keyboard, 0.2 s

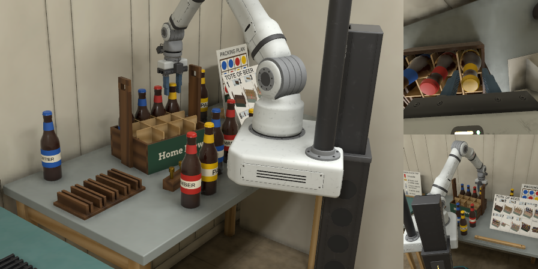R -100 522 1847, 0 100 0, 74 0 67, 46. Base. Camera 733, 1 35 94, 100 -2 0

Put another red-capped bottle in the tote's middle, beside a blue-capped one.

> r2
